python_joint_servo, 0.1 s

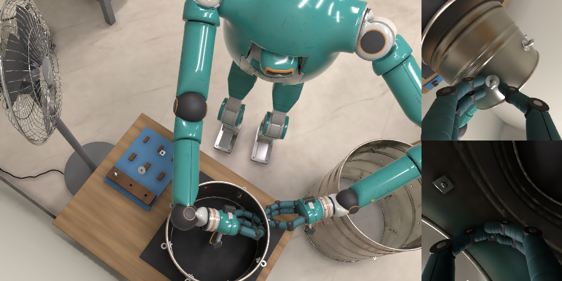R joints 86 8 -4 31 81 -88 129, 601 100 130, -22 89 -40, -50 -46 -74, 0, tips 0 -11 130, 12 -2 127, -12 15 132. L joints 62 68 -65 96 36 27 -105, 575 117 138, 50 -87 -1, 60 34 72, 23, tips 0 20 145, 12 -20 147, -12 -19 146. Torso joints 420. Base. Camera 821 -29 1253, -35 -7 -93, -30 95 4
right.servo_j([1.494, 0.147, -0.065, 0.548, 1.419, -1.536, 2.258])
right.gripper.move(0.000)
right.move_thumb(0.000, -0.011, 0.130)
right.move_index(0.012, -0.002, 0.127)
right.move_middle(-0.012, 0.015, 0.132)
left.servo_j([1.079, 1.186, -1.141, 1.683, 0.628, 0.472, -1.830])
left.gripper.move(0.023)
left.move_thumb(0.000, 0.020, 0.145)
left.move_index(0.012, -0.020, 0.147)
left.move_middle(-0.012, -0.019, 0.146)
torso.move(0.420)
base.move(0.000, 0.000, 0.000)

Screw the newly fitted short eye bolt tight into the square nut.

right.servo_j([1.495, 0.146, -0.065, 0.544, 1.418, -1.534, 2.256])
right.move_thumb(0.000, 0.005, 0.119)
right.move_index(0.012, -0.007, 0.123)
right.move_middle(-0.012, -0.004, 0.120)
left.servo_j([1.087, 1.189, -1.153, 1.681, 0.642, 0.479, -1.786])
left.move_thumb(0.000, 0.021, 0.145)
left.move_index(0.012, -0.020, 0.146)
left.move_middle(-0.012, -0.019, 0.147)
